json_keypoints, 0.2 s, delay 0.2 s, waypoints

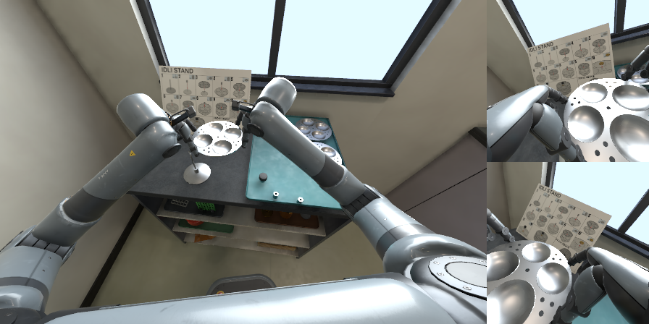R 573 -41 168, -3 30 -95, 100 1 -2, 62, tips 12 -7 123, 28 100 125, 6 44 69, -13 41 62. L 553 124 167, 6 -31 -95, -97 -23 1, 67, tips 15 12 122, 29 -101 125, 6 -44 69, -13 -41 62. Base. Head -5 50. Camera 127 -7 545, 64 -6 -77, -9 -100 0
{"right": {"points": [576.1, -77.0, 282.9, 531.7, -41.5, 169.5, 614.1, -40.6, 167.5], "thumb": [12.4, -6.7, 123.2], "index": [28.5, 100.5, 124.9], "middle": [5.6, 43.9, 69.1], "ring": [-13.3, 41.1, 61.7]}, "left": {"points": [545.8, 161.0, 280.6, 510.4, 114.1, 167.2, 595.5, 134.2, 166.0], "thumb": [14.9, 11.8, 122.1], "index": [28.5, -100.7, 125.1], "middle": [5.6, -43.6, 69.4], "ring": [-13.3, -41.1, 61.7]}, "base": [0.0, 0.0, 0.000], "head": [-0.091, 0.872]}

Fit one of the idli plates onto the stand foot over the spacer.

{"right": {"points": [567.5, -0.7, 278.1, 528.4, 32.4, 164.4, 596.0, 38.2, 163.0], "thumb": [16.5, -2.0, 124.5], "index": [28.5, 95.9, 126.0], "middle": [5.6, 43.9, 69.5], "ring": [-13.2, 41.2, 61.7]}, "left": {"points": [522.4, 227.7, 276.0, 497.4, 181.5, 162.2, 566.7, 202.4, 161.6], "thumb": [16.7, 9.3, 123.2], "index": [27.6, -95.6, 126.4], "middle": [5.6, -43.6, 69.6], "ring": [-13.2, -40.7, 62.0]}, "base": [0.1, 0.0, -0.001]}
